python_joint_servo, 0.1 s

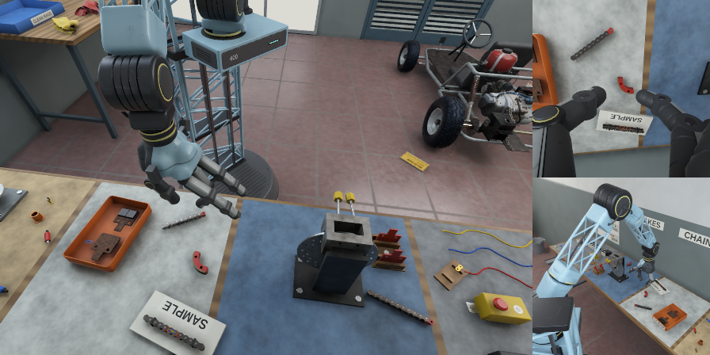R joints 58 38 11 101 -3 41 -79, 511 -505 185, 7 4 -100, 85 53 8, 40, tips 0 -33 175, 30 124 157, 0 31 178, -30 124 157. Torso joints 588. Camera 891 -667 676, -45 51 -74, 72 69 3
arm.servo_j([1.014, 0.658, 0.186, 1.769, -0.049, 0.711, -1.386])
arm.gripper.move(0.040)
arm.move_thumb(0.000, -0.033, 0.175)
arm.move_index(0.030, 0.124, 0.157)
arm.move_middle(0.000, 0.031, 0.178)
arm.move_ring(-0.030, 0.124, 0.157)
torso.move(0.588)

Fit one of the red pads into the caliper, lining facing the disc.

arm.servo_j([0.937, 0.645, 0.188, 1.746, -0.049, 0.741, -1.316])
arm.move_index(0.030, 0.124, 0.158)
arm.move_ring(-0.030, 0.124, 0.158)
